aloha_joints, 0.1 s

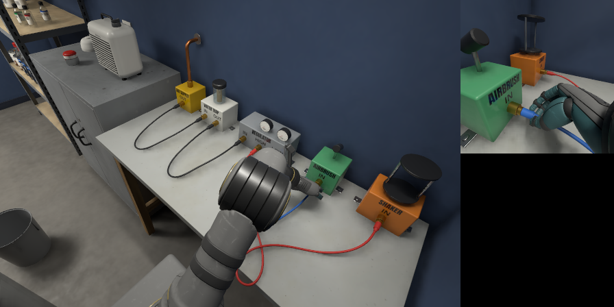R joints 1 38 21 98 96 -57 -4, 604 11 47, 64 0 -77, 1 -100 0, 5, tips 6 32 104, 19 50 105, 3 50 104. Torso joints 465. Base. Camera 60 -100 651, 55 47 -69, 67 -74 3
[0.019, 0.671, 0.362, 1.704, 1.670, -0.988, -0.078, 0.06, 0.006, 0.032, 0.104, 0.019, 0.050, 0.105, 0.003, 0.050, 0.104, 0.465, 0.000, 0.000, 0.000]

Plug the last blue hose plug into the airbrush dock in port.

[0.019, 0.670, 0.362, 1.705, 1.670, -0.988, -0.077, 0.00, 0.012, 0.046, 0.100, 0.018, 0.044, 0.103, 0.003, 0.046, 0.102, 0.465, 0.000, 0.000, 0.000]
